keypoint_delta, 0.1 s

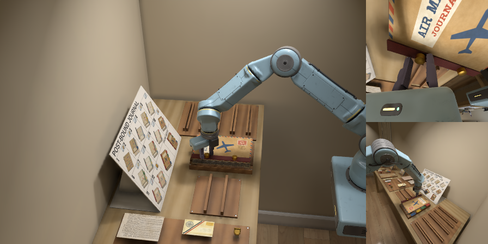R 42 1175 1332, 0 100 -1, 89 1 45, 30. Base. Camera 1240, -3 61 79, 100 5 0

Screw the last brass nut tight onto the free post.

R496500503515500484487500518 B500500500
